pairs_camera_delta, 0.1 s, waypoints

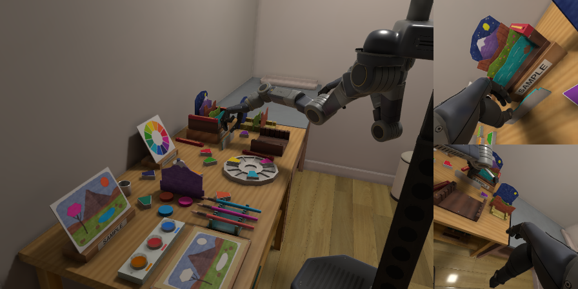R 533 -189 1528, -4 91 40, -82 -26 52, 96, tips 15 -12 123, 21 106 124, 4 106 125, -13 107 122, -28 104 102. L 56 -71 1509, -32 94 10, 92 33 -23, 10, tips 16 -34 123, 23 -59 125, 6 -60 124, -10 -40 65, -21 -39 59. Base. Camera 621, 4 -91 -41

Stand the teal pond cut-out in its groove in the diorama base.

R: position x=+0 y=+0 z=+0 rotation rx=+0.1 ry=+0.0 rz=+0.0 | L: position x=+1 y=+0 z=+0 rotation rx=+0.4 ry=+0.5 rz=-0.3 grip=-5 thumb thumb_x=-1 thumb_y=+1 thumb_z=+1 index index_x=+0 index_y=-3 index_z=+1 middle middle_x=+0 middle_y=-1 middle_z=+1 ring ring_x=+0 ring_y=+0 ring_z=+1 little little_x=+0 little_y=+0 little_z=+1
